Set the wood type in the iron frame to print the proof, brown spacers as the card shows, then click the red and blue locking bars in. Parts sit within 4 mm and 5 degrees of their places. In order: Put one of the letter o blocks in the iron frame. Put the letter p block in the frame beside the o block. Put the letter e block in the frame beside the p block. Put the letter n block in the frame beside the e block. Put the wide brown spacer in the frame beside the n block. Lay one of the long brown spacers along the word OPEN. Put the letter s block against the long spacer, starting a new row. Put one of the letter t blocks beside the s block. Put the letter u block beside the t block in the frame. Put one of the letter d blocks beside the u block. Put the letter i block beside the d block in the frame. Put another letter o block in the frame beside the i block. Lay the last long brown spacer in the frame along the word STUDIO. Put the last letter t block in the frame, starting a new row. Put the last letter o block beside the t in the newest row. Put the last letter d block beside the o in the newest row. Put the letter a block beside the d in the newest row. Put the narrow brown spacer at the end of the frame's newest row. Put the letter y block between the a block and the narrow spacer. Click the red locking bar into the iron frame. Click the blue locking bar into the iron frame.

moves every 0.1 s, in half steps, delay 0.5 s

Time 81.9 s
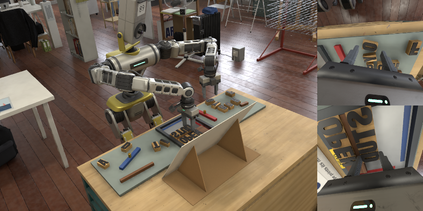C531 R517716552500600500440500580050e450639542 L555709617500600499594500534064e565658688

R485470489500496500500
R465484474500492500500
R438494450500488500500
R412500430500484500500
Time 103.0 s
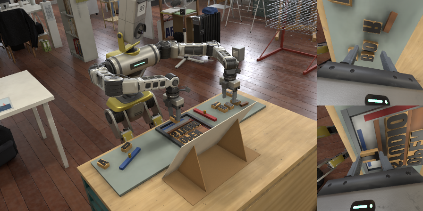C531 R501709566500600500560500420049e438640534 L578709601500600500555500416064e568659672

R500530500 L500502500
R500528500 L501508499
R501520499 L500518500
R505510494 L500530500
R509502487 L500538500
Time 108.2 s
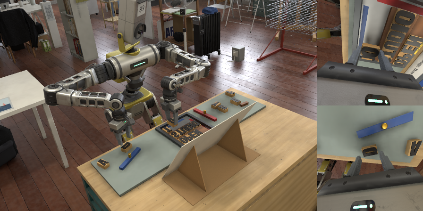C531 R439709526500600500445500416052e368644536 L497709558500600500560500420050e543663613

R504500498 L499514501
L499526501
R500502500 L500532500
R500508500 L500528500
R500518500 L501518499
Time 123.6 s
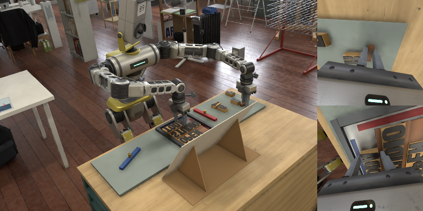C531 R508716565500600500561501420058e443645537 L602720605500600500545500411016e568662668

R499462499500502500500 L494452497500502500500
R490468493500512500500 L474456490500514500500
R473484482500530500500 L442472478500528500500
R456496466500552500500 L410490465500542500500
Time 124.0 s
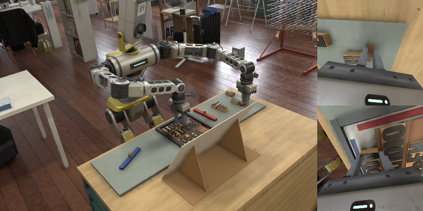C531 R508716565500600500561501420052e443645537 L602719605500600500545500411016e568661668

R438500453500574500500 L387498455501556501500e501498487
R427500443500588500500 L373500451501562501500
R423500439500592500500e415488475 L368500449500564500500
R422500441500594503500e417484482 L368502449500564500500
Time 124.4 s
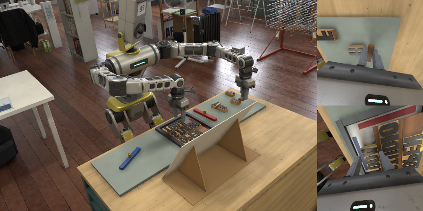C531 R506709564500600500555500417052e442641536 L598710604500600499539499408016e568659669

R423500442500594503500 L370502451501564501500
R426506445500590500500 L371500449500562503500
R432516447500582500500 L371500449499562501500
R447520461500564503500 L374502452500562500500
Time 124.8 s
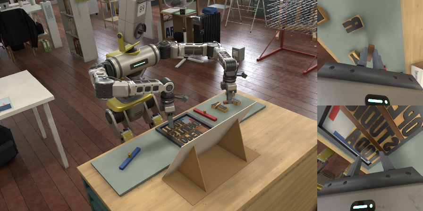C531 R492709553501600500502500400052e428640530 L574709594500600500498500400016e568659667

R466516475500540503500 L381506456500558500500e473504417
R484510488500518500500 L404508463499546501500e473498431
R496504496500506500500 L438510477499530501500e479504454
L468508488499516501500
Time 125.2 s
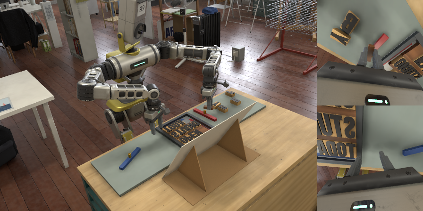C531 R476710541501600500439501421052e409638527 L546709583500600500453500412016e566661654

hold
L499500499
hold
hold
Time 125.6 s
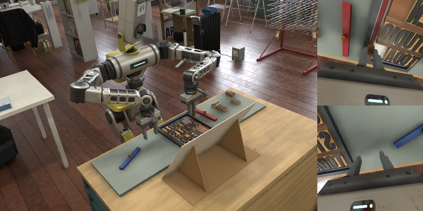C531 R470713536500600501420501439052e400640527 L523710575500600500423500436016e561662637

R500492500500500500483 L501506499503500500500
R500486500 L501514499
R500496500 L500526500
R500510500 L500532500
R500512500 L501528501
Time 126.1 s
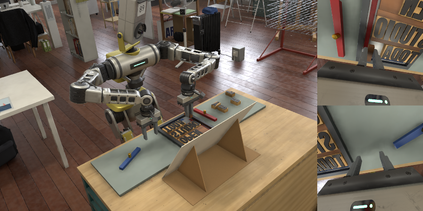C531 R470713536500600501420500440052e401640527 L520711574500600499420499440016e559662634

L501520499
L504510496
L505502494
L504500496
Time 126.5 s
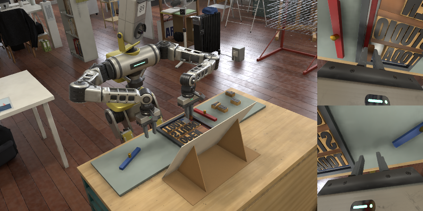C531 R470711536500600501420500440035e400639527 L520714574500600501420500440016e559664634

hold
L500502497
hold
hold
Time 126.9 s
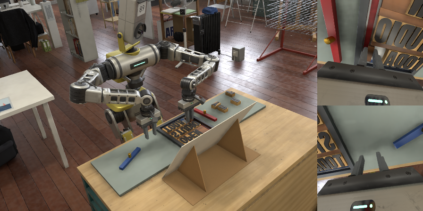C531 R470713536500600501420500440035e401640527 L521719573500600501420500440016e559666634

L501500499500500500510
L501500499500500500503
R500498500
R500492500 L500488500
R500486500 L500472500
R500496500 L500456500
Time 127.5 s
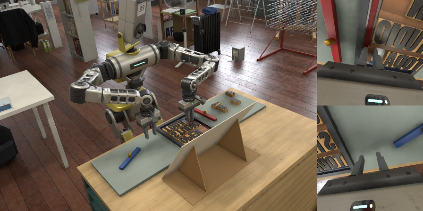C531 R470713536500600501420500440035e401640527 L521719573500600501420500440016e558666634

R500510500 L503452503
R500512500 L516466515500498500500
L537486530500496500500
L565496556500496500500
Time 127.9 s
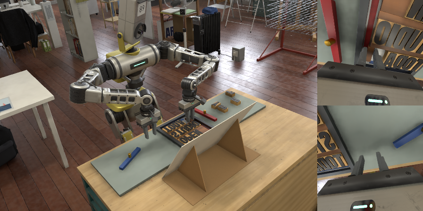C531 R470712536500600501420500440035e400640527 L521718572500600501420500440019e559666634

L589500574500494500500
L603500586500492500500e531486616
L604500588500492500500
L601500585500492500500
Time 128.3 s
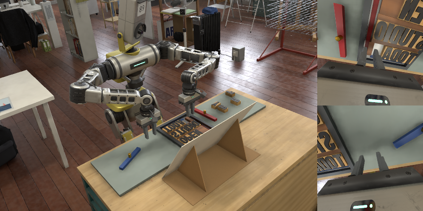C531 R470713536500600501420500440035e400640527 L523709574500600500421500439019e560662635

L591500578503494500500
L567500557503494500500
L540500533
L518500513
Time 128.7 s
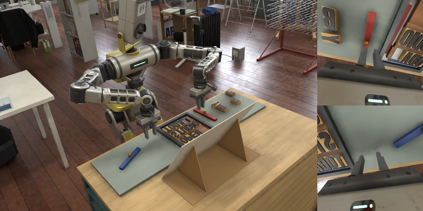C531 R470713536500600501420500440035e400640527 L537709586500600500423500436019e567660655

hold
hold
hold
R500492500 L500500500499500499540
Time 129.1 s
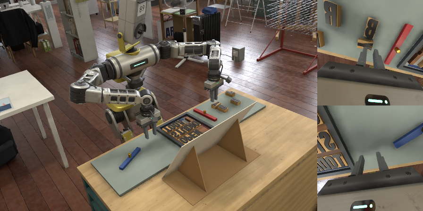C531 R470713536500600501420500440035e400640527 L559709604500600501427500432019e568658675

R500486500 L500502500499500499540
R500496500 L499508501499500499540
R500510500 L497518500500500500512
R500512500 L500532500
L501540499
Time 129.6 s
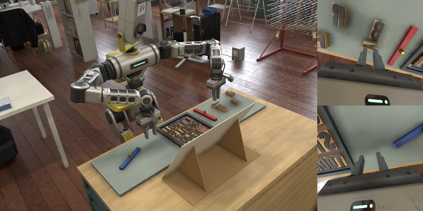C531 R470713536500600501420500440035e400640527 L561709606500600501427501432019e567658677

L500532500
L500518500
L500508500
hold
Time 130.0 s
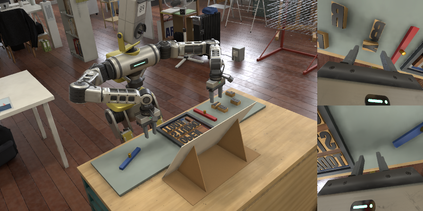C531 R470712536500600501420500440035e400640527 L561711606501600500427500432064e567659678

hold
hold
L500500500500500500479
hold
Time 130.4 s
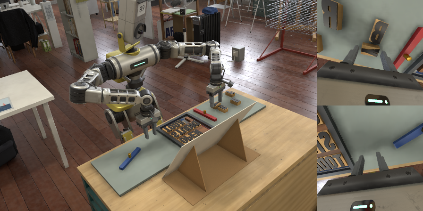C531 R470713536500600501420500440035e400640527 L561717606500600500427501432064e567661678

hold
hold
R500496500 L500492500
R500488500 L500478500500500500492
L499464499
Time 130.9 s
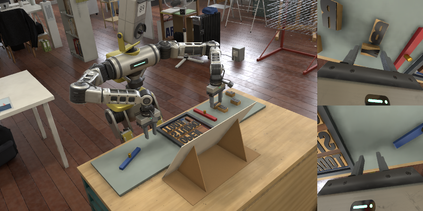C531 R470713536500600501420500440035e400640527 L561717606500600500427500432056e567661678

R500504500 L496450496500496500500
R500512500e503498500 L479454484500480500500
L453474466500460500500e505492456
R501502499 L429492447500438500500e503500430
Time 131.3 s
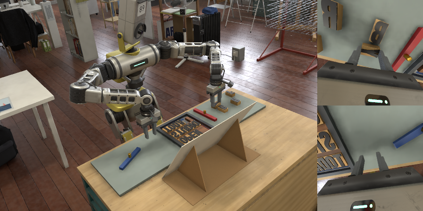C531 R470712536500600501420500440035e400640527 L561716606500600500427501432050e567661678

L410498433500420500500e499510411
L398500425499410501500e491514396
L395500422499406501500e484510392
L398500422499404501500
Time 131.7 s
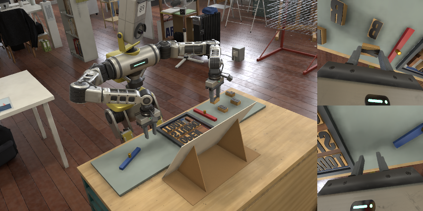C531 R470712536500600501420500440035e401640527 L558707603500600500435500424050e567658676

L399502424500406500500
L410506433500418500500
L431512449500436500500
L456512468499458501500
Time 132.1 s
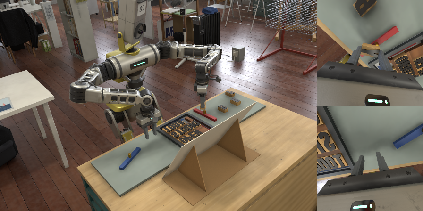C531 R470713536500600501420500440035e401639527 L538707589500600500488500401050e567660658

L481506486
L496502496497494500500
hold
L501500501500500500500
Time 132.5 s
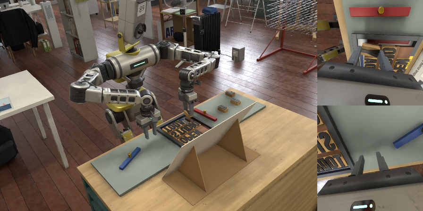C531 R470713536500600501420500440035e401639527 L518708574501600500549500413050e559662634

hold
hold
R500492500 L501506501
R500486500 L500514503501500499500
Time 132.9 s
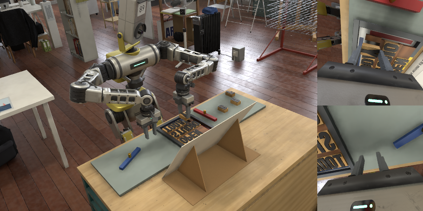C531 R470713536500600501420500440035e401639527 L514709571500600499561499421050e556663629

R500496500 L500524503
R497510500 L500530500
R499512499 L501528499
R500506500 L500520500
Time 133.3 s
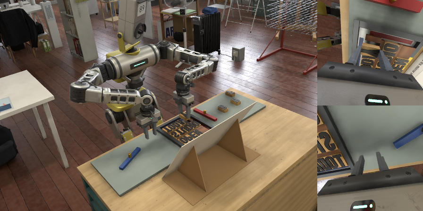C531 R470713536500600501420500440035e401639527 L514709571500600499561500420050e556664629

L500508494
L501502490
L501500490
L500500494
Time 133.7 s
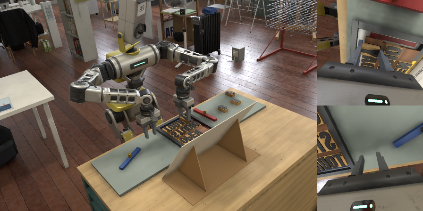C531 R470712536500600501420500440035e400639527 L514714571501600500560500420050e556666629

hold
L500500500
hold
hold
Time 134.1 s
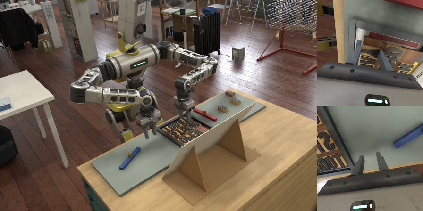C531 R470713536500600501420500440035e401640527 L514716570501600500561500420050e555667629

L500502500500500500510
L500502500500500500503
L500494500
L501482499
R500494500 L500470500
R500486500 L501464501
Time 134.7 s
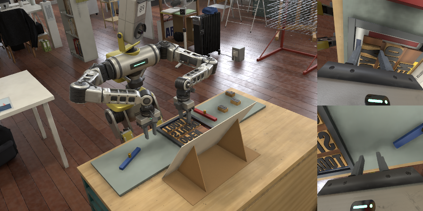C531 R470713536500600501420500440035e401640527 L514716570501600500561500420050e555667629

R501482501 L513470509
R506484505 L538484523
R525488520 L568496544501498501500e536490565
R553494539 L594500563e545488594
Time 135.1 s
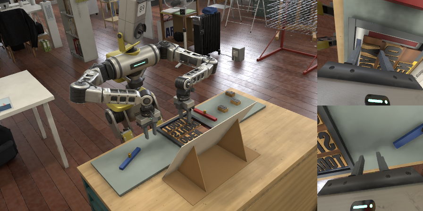C531 R470713536500600501420500440035e401640527 L514715570501600500561500420053e555666628

R580498561 L610500572500496500500
R599500575 L616500574
R608500583e628494528 L616500574500498500500
R610500584 L615498576500498500500
